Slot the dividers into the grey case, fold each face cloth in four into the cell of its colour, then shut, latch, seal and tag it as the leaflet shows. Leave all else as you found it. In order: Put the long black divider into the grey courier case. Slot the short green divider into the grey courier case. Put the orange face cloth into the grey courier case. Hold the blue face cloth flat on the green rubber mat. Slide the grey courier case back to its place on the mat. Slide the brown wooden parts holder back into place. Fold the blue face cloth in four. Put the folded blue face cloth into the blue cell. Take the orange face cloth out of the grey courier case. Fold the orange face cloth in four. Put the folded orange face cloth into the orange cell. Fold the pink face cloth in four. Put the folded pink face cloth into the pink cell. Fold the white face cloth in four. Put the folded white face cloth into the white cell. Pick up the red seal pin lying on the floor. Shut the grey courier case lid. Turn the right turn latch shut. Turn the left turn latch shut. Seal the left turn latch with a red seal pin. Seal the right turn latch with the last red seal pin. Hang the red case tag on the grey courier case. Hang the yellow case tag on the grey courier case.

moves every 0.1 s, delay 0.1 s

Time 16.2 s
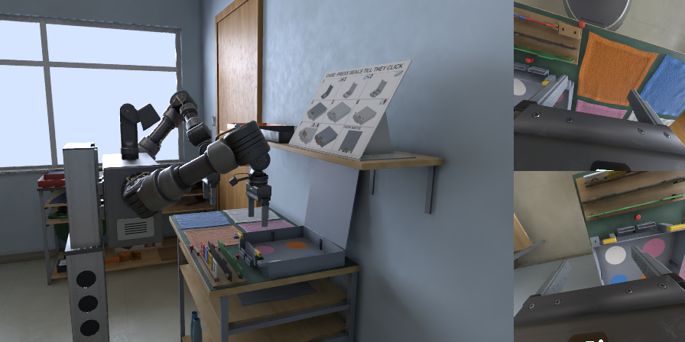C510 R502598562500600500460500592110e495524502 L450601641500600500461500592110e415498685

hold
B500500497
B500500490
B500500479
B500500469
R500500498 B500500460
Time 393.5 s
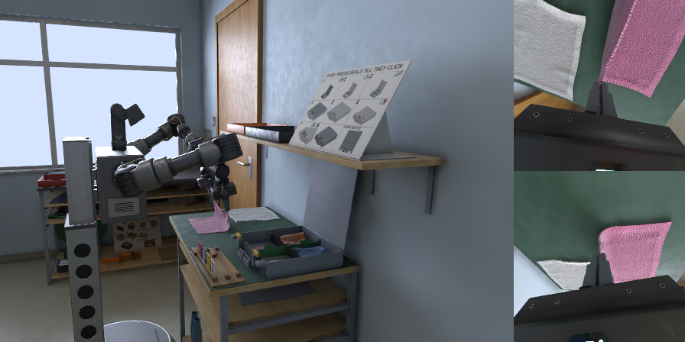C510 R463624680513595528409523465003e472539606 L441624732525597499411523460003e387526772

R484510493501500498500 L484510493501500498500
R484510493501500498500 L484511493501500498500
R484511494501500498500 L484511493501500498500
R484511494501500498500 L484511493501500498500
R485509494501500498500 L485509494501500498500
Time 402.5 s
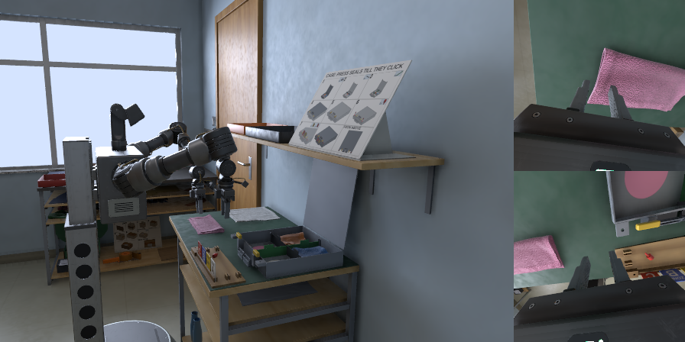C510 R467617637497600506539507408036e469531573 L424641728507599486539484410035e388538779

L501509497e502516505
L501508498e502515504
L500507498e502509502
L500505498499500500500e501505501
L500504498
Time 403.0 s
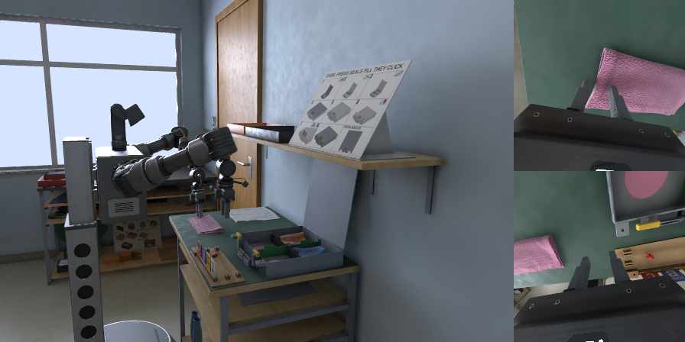C510 R467617637497600506539507408036e469531573 L424645727507599485540483410035e388544780

hold
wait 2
L500500500
L500501500
L500503499
L500503499
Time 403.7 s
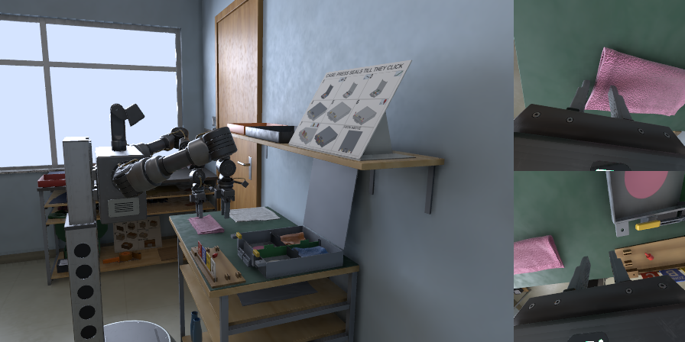C510 R467617637497600506539507408036e469531573 L425646727507598484540482410035e389545780

L500503499
L500503500
L500503500
L500503500
hold
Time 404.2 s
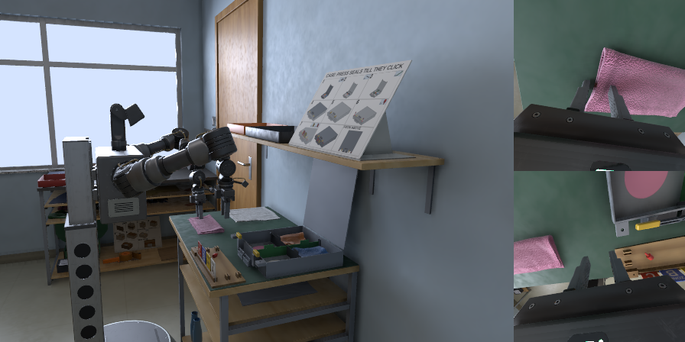C510 R467616637497600506539507408036e469531573 L425647727507598484540482410035e389546780

hold
L500503499500500500497
L501503499
L501503499500500500500
L501502498501500500497
hold
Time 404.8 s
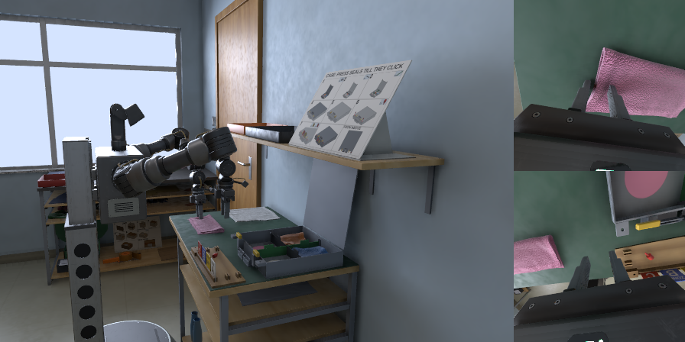C510 R467617637497600506539507408036e469531573 L425647727507599485540483410032e390546780

L501502498500500500497
L501502498500500501500
L501502499501500501497
L501502498
L500502498501500500497
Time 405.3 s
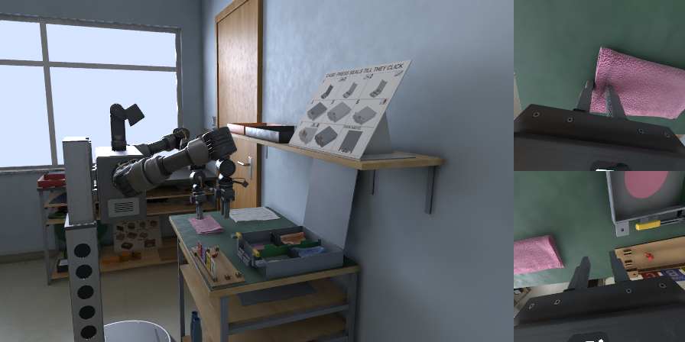C510 R467616637497600506539507408036e469531573 L425648726506599486540485410023e392545778

L501502498501500500500
L501503499501500500497
L501503498501500501500
L500502499501499501497
hold
